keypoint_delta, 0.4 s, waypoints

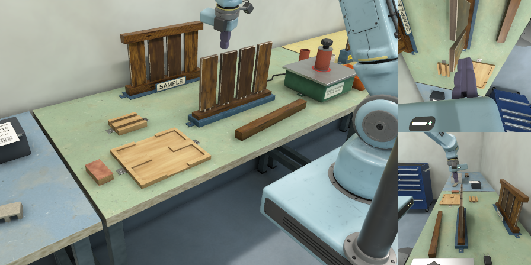R 81 328 1013, -1 98 20, 83 12 -55, 0. Base. Camera 592, 1 53 84, 100 -2 0

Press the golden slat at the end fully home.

R457514535504508456499503450 B500500500
